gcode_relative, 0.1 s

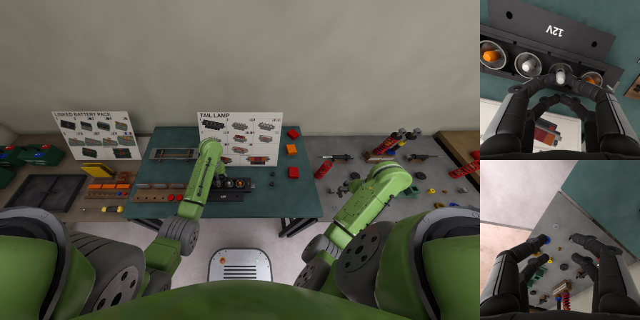R 356 -475 126, 11 -11 -99, 78 63 1, 37, tips 18 -27 147, 18 27 147, -18 27 147, -18 -27 147. L 484 115 53, 1 1 -100, -26 96 1, 11, tips 18 14 146, 18 -13 146, -18 -6 144, -18 6 144. Base. Head 0 57. Camera 103 -1 816, 54 0 -84, 0 -100 0

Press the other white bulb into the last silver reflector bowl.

T1 G91 G1 X0.0 Y0.0 Z0.0 A0.0 B0.0 C0.0 S36.9
T2 G91 G1 X-0.1 Y0.2 Z-2.7 A0.0 B0.0 C0.0 S0.0
